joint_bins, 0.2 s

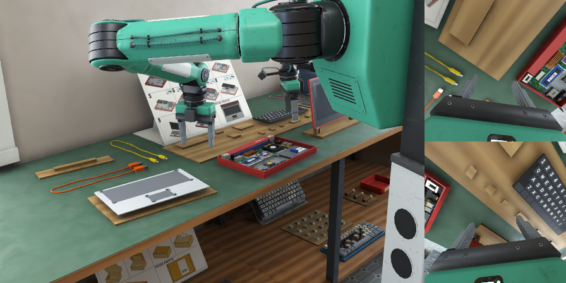R joints 86 19 -107 80 -92 76 -10, 632 -75 67, -3 -8 -100, 96 -29 0, 94. L joints 85 61 -109 112 78 -68 11, 508 323 64, 1 -2 -100, -68 -73 1, 79. Torso joints 672. Base. Camera -862 807 582, 88 -34 -34, -37 -93 -3

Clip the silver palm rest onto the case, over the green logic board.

126 140 133 117 130 118 81 218 126 144 131 120 131 129 126 183 128 128 128 128
